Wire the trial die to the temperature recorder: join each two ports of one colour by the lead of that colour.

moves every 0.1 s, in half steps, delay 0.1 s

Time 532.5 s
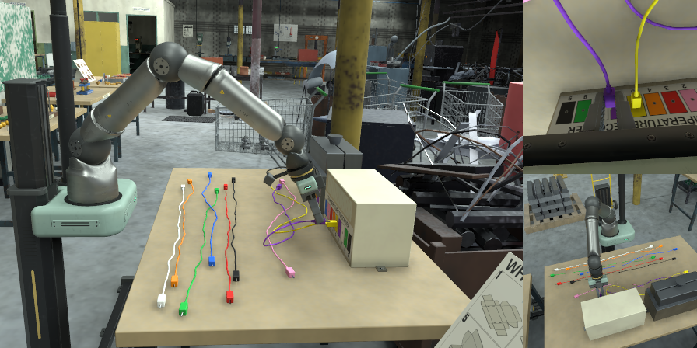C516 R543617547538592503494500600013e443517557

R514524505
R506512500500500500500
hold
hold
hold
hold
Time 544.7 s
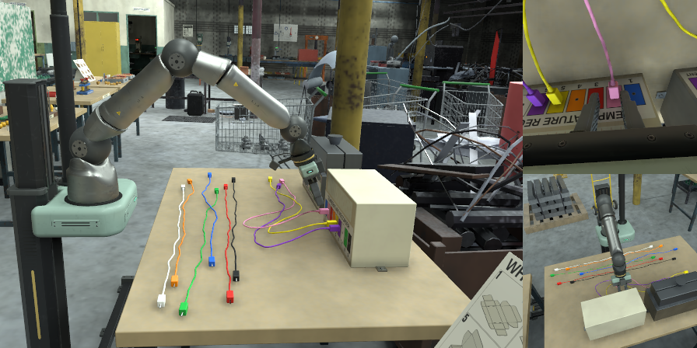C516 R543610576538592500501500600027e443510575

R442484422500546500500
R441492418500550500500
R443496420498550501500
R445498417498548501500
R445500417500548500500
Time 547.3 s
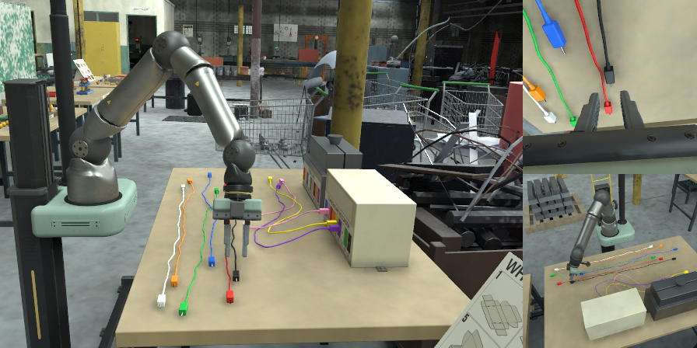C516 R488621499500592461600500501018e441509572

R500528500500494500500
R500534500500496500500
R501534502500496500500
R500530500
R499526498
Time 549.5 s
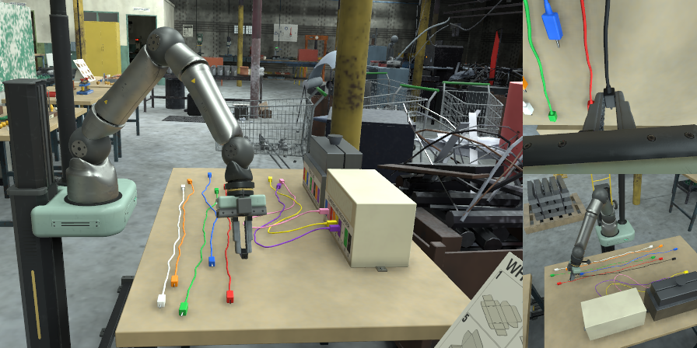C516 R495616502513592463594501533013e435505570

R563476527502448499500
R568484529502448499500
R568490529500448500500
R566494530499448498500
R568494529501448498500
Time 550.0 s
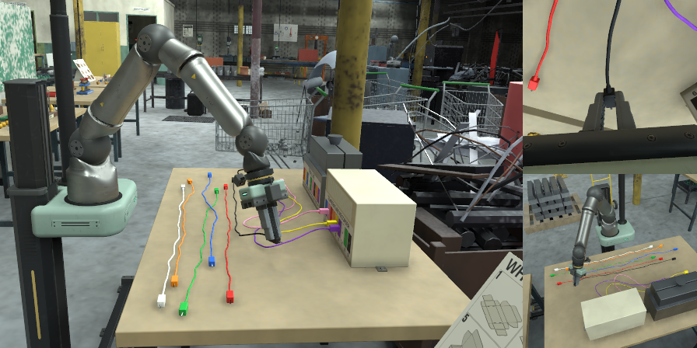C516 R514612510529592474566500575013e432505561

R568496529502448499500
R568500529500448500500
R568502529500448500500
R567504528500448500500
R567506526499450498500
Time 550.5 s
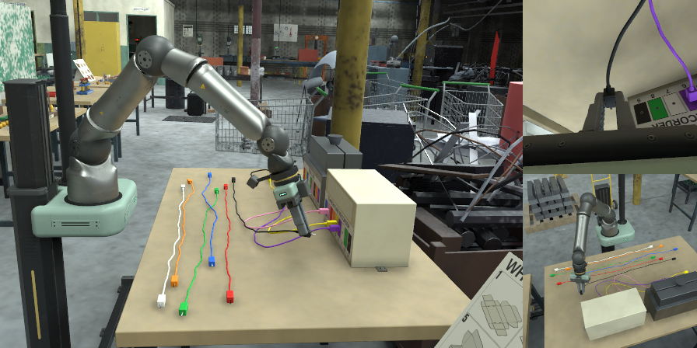C516 R533612518537592491522500598013e436514549

R562512525499454498500
R555526519500464500500
R545536513502476499500
R531534508502488499500
R515524502499496498500
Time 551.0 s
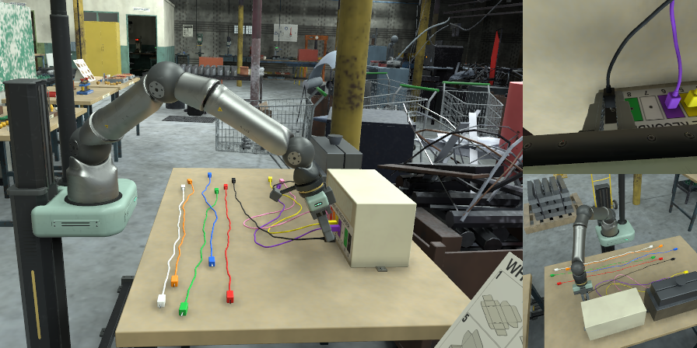C516 R546619522539592503493499600013e444528542

R506512500
hold
R500500500
hold
hold
R508498500
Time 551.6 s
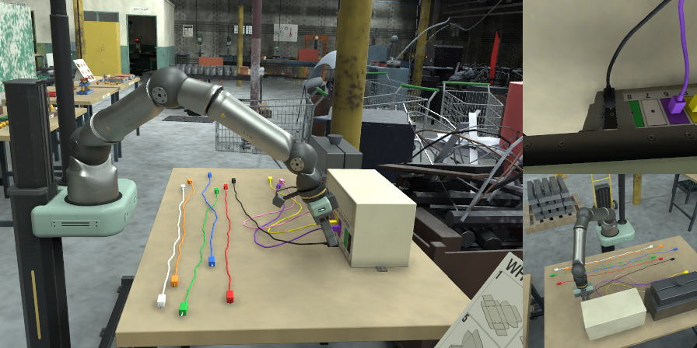C516 R547620522539592503492500600013e444529542

R517498502
R518502504
R513502503
R515500500
R516498500
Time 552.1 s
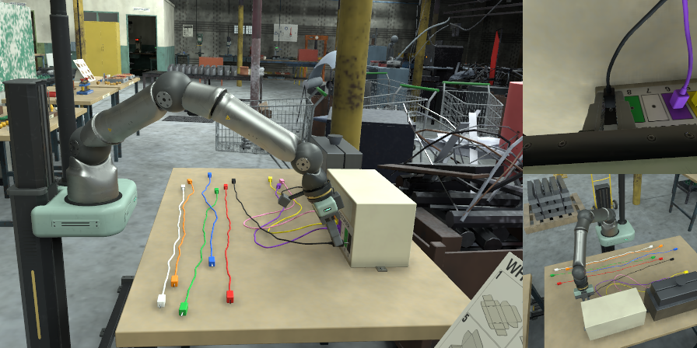C516 R551620523539592503492500600013e447533543

R517500502
R519500501
R519500501
R523500502499500498500
hold
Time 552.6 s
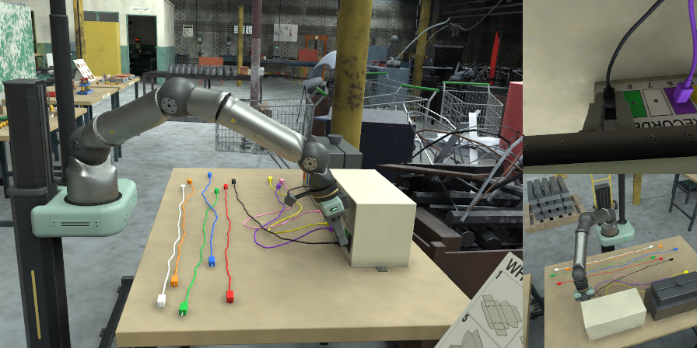C516 R554620523537593503492499600013e450537544

hold
R506500500
R498500501
R496500501
R496500501
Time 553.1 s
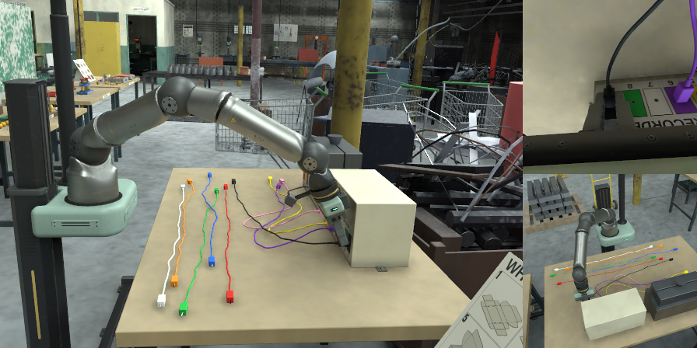C516 R554620523539592503492500600013e449535544

hold
hold
R496500501501500502510
R496500501501500502509
hold
hold
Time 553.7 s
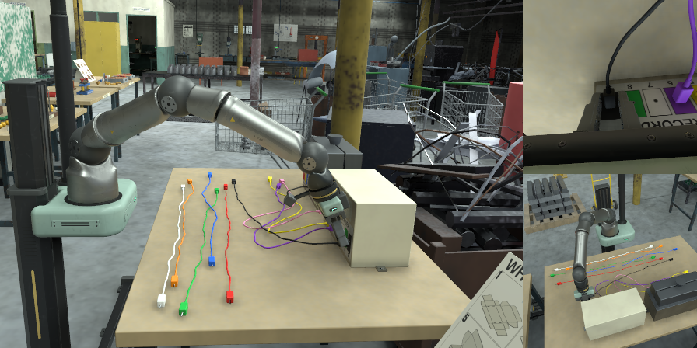C516 R554620523539592503493500600022e449535544

R498494501
R496480499
R484464494500504500505e480474495
R465448486500514500500
R450450474500528500500
R438468461500540500500
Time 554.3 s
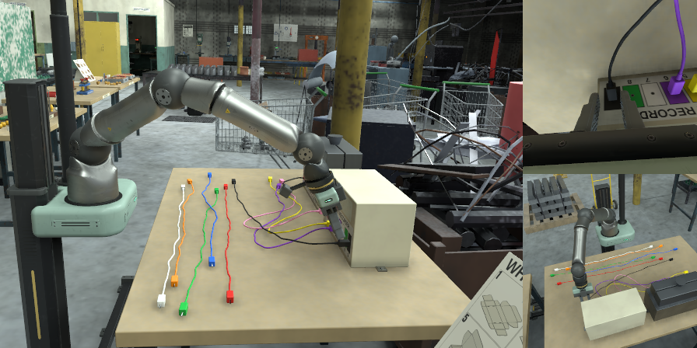C516 R548611521539592500500500600027e442525544

R431486450500550500500
R430492446500552500500
R430494448500552500500
R430500446501552502500
R430502446501552502500
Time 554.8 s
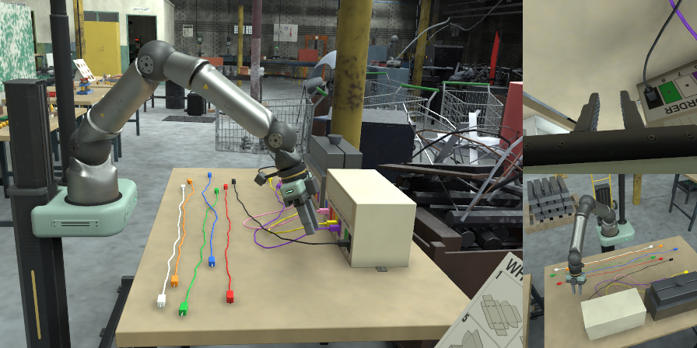C516 R529608507535592482546500589027e435512551

R432502446500552500500
R432504446498552501500
R430508448498552501500
R432512448500552500500
R430516448501552502500
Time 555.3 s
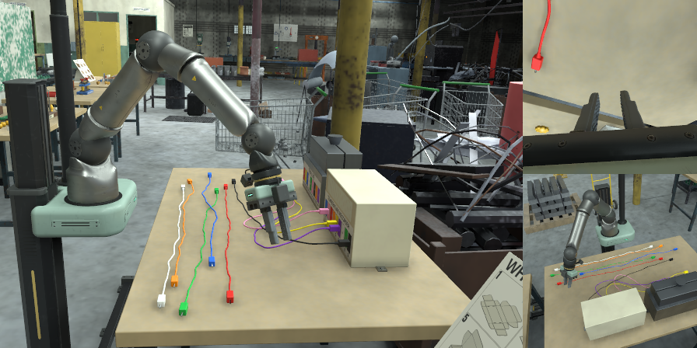C516 R509609492522592467584500555027e434508557

R433522450501552502500
R436530455500550500500
R441534458500544500500
R448532462498534501500
R456526468498522501500
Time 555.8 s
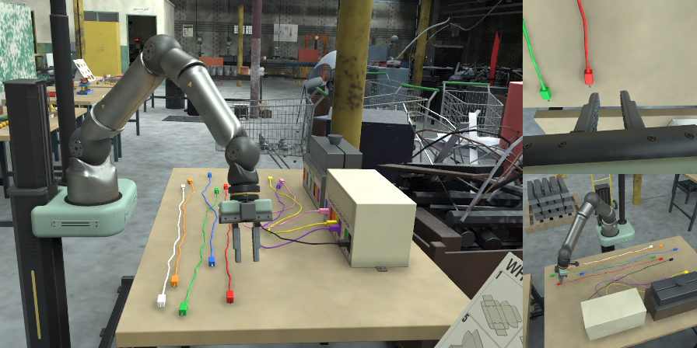C516 R492617479505592461599500512027e439512557

R470516479
R482510488
hold
hold
hold
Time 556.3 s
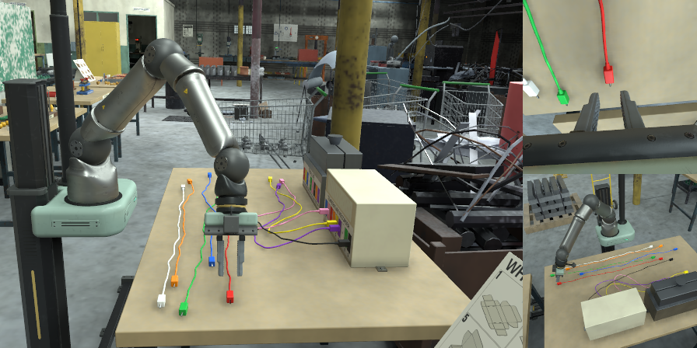C516 R486620475502592461600500506027e439513556

hold
R500508500
R501518502
R501532502500498500500
R500540500500496500500
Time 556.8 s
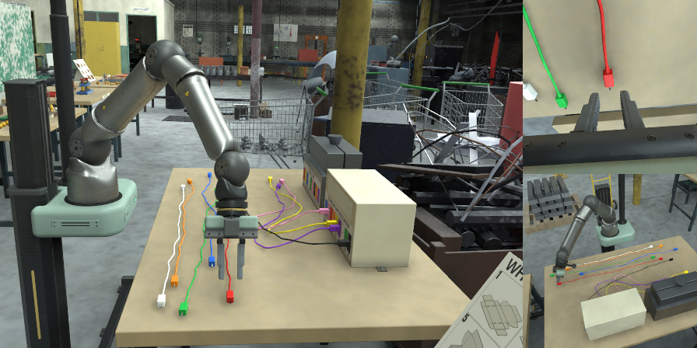C516 R486624476503592461600500506027e440515555

R499538498500496500500
R500532500
R501522502
R500514500
R500506500
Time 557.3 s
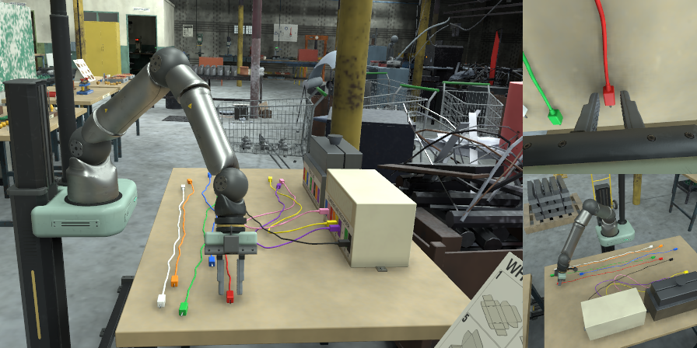C516 R486632475503592461600500508027e443519553

hold
R500500500500500500472
hold
hold
hold
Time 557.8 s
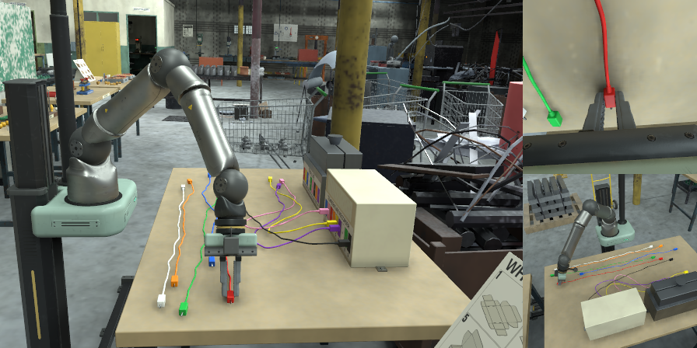C516 R486632475503592461600500508013e443519553

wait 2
R501486504
R505470509
R511446520500492500500e474466511
R518430530501484502500
R530436558500472500500
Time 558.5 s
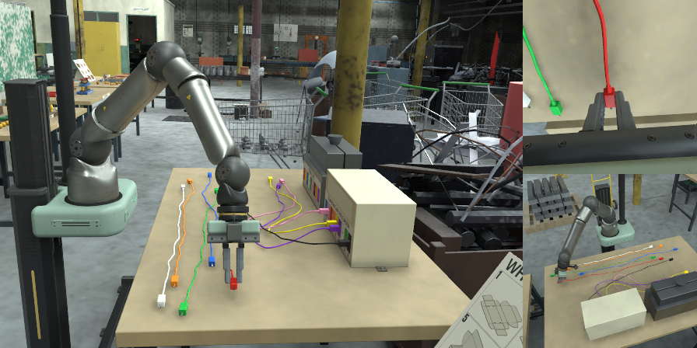C516 R488621479505592461599500514013e438512556

R546458585502458499500
R553472598500454500500
R553480598500454500500
R554486601500452500500
R554490600500452500500
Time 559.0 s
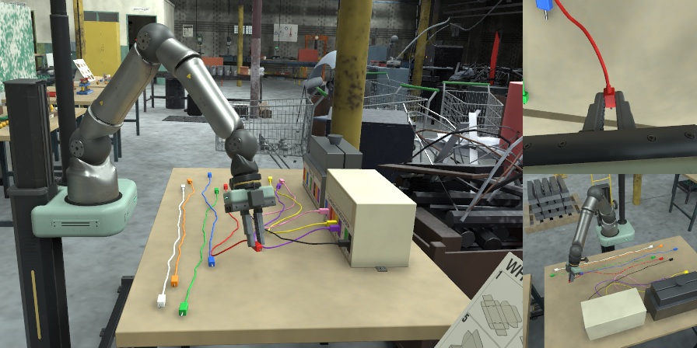C516 R502613505521592467584500554013e431503565

R554494600502452499500
R554496601502452499500
R554498600500452500500
R556498601500452500500
R556500601500452500500
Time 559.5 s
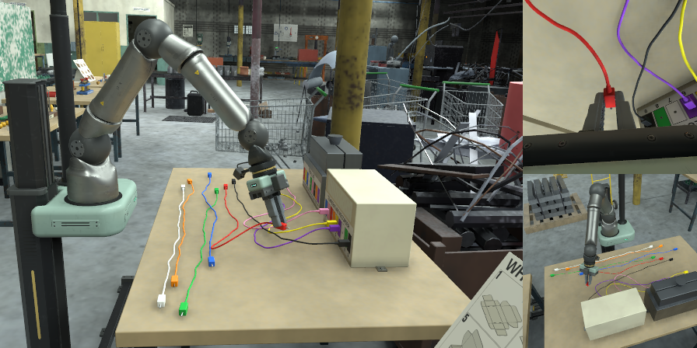C516 R518612534534592480550500586013e431502568

R554500601500452500500
R556502601502452499500
R555502599502452499500
R556506595500454500500
R555510591500460500500
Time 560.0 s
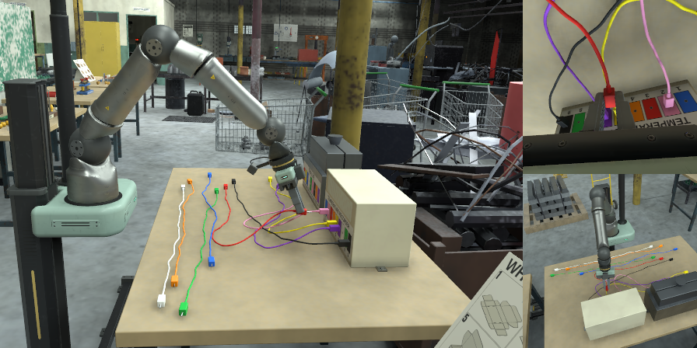C516 R533612561539592497507501600013e436506567

R549524568502472499500
R541536539502484499500
R529534517
R516524506
R506510500
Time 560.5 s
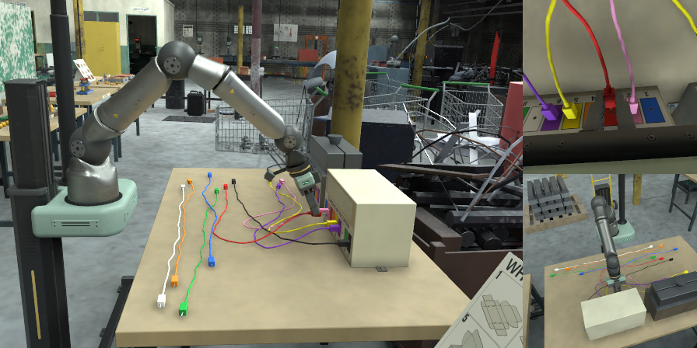C516 R543620572539592503492500600013e445515567

hold
hold
hold
R506502500
R515502500
R517500502
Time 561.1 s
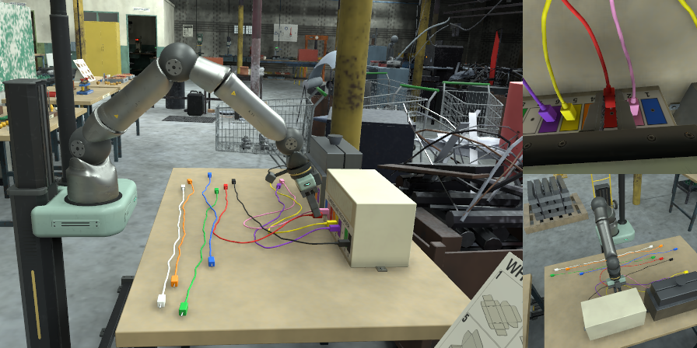C516 R545620572539592503492500600013e447517567

R515498500
R515500500
R515500500
R517500502
R521500503e512516497
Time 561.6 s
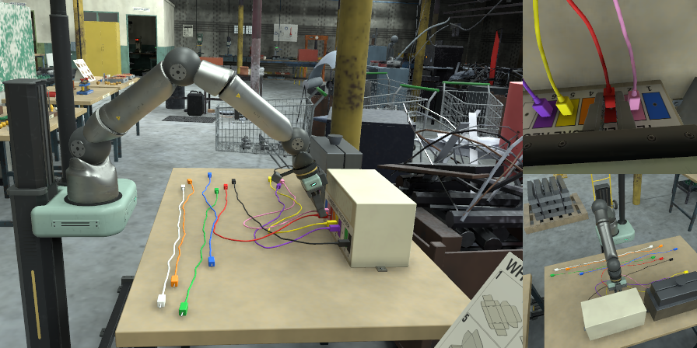C516 R548620572538592503492500600013e449519567

R523502502e512516497
R525502502499500498500e512516499
R525502502
R517502502
hold
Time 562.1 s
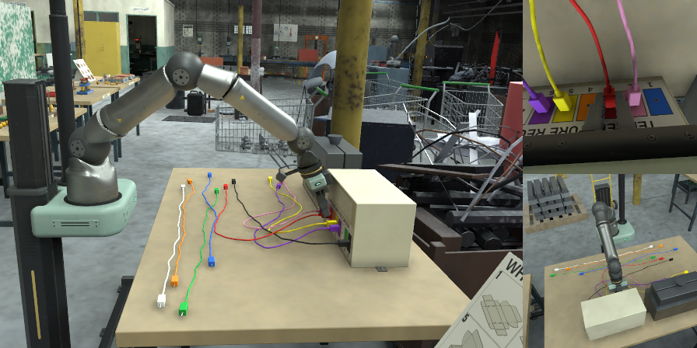C516 R550620572537593503492500600013e451521566

hold
R506502500
R498502501
R496502499
hold
hold
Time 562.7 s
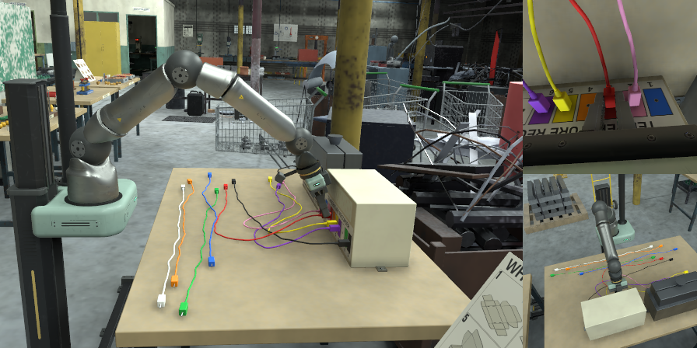C516 R550620572539592503492500600013e449520566

R496500501501500502510
R496500499501500502509
hold
R498500501
R498494501
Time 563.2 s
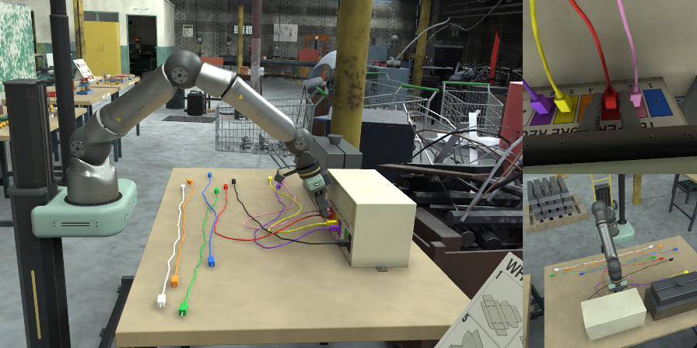C516 R550620572538592503492500600022e449520566

R496480501
R484464494500504500505
R465448485500510500500
R444452469500524500500
R427470453500538500500
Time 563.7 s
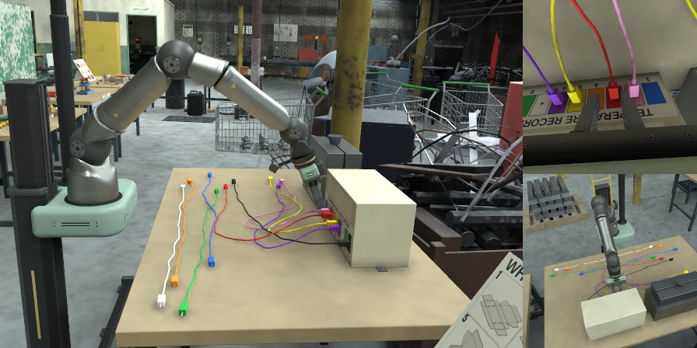C516 R542610568539592499502500600027e441510568

R420486443500548500500
R417492437500550500500
R419496437500550500500
R419498437501550502500
R419500439499550502500
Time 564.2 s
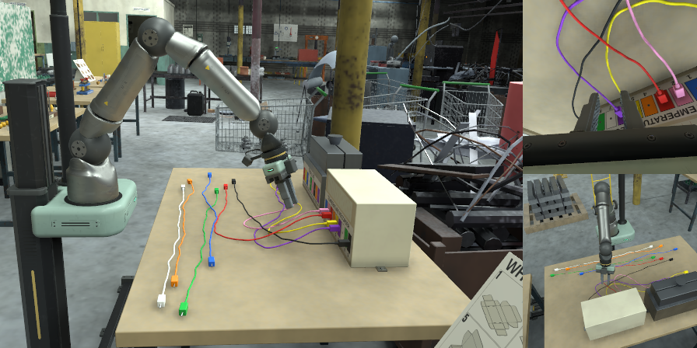C516 R519608552535592482547499588027e429499576

R419504439498550501500
R421506438500550500500
R419508437501552502500
R419512437499552502500
R419516439498550501500
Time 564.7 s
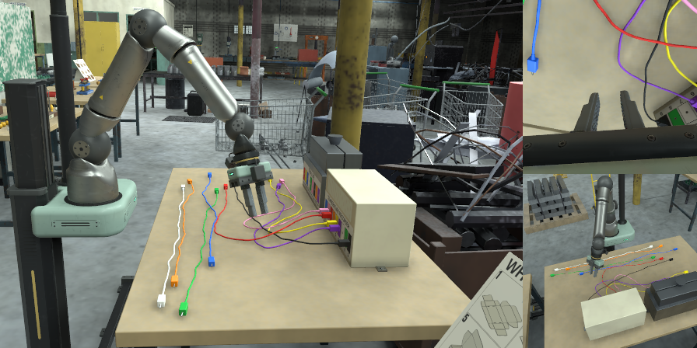C516 R497610534521592468584500555027e424495582

R422522440500550500500
R425530443500548500500
R433534450501540502500
R441532458501528502500e513508486
R453524465498518501500e508506485
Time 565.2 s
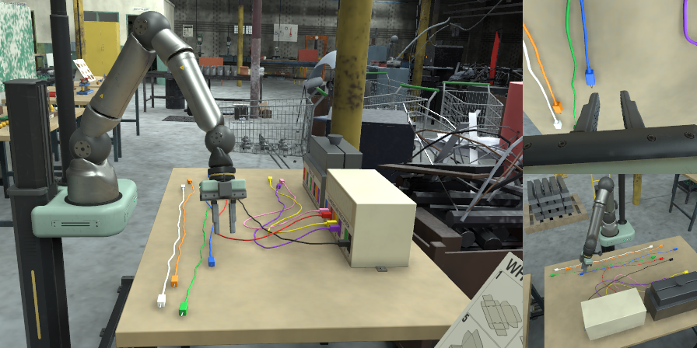C516 R477618520507592462598500518027e426496581

R469516477e506504490
R483510490500502500500
hold
R500500500
hold
hold
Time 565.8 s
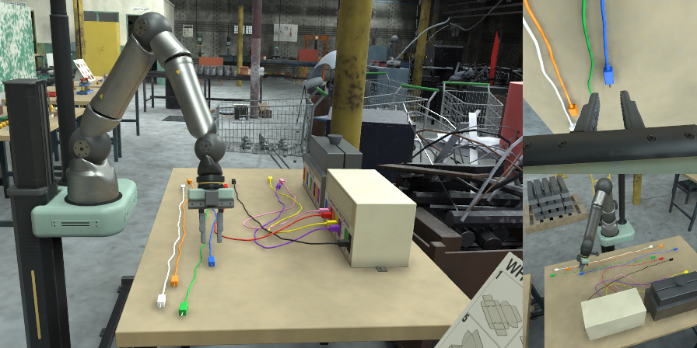C516 R472620517506592461599500514027e427497580

R499504498500500500491
R499512498
R500524500500498500500
R500532500
R500534500500498500500
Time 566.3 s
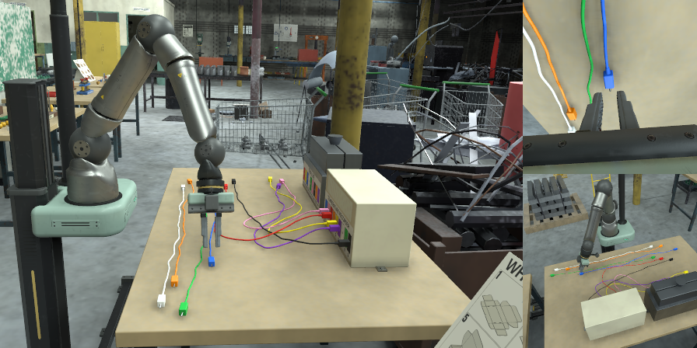C516 R472625516506592461599500515018e430499579

R500532500500498500500
R500528500
R500522500
R500514500
R500508500
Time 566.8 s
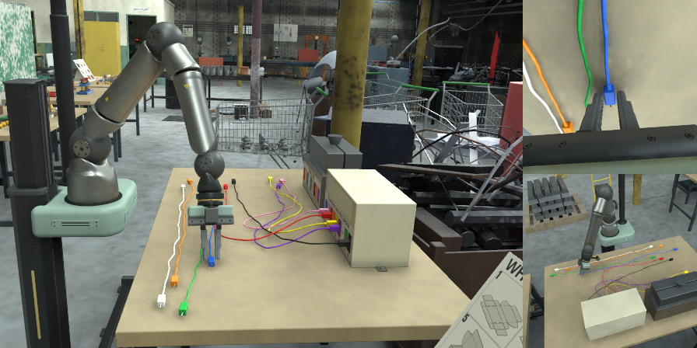C516 R472632516506592461599500516018e436503578

hold
hold
R500500500500500500481
hold
hold
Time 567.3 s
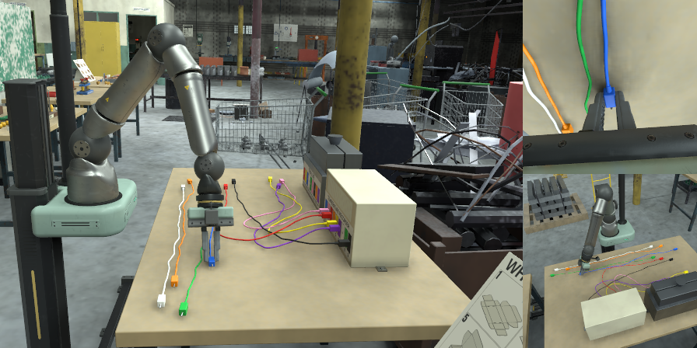C516 R472632516506592462599500516013e436503578

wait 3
R503486503
R508468506500498500500
R514444515500490500500
R526426526500480500500
R544436550500468500500
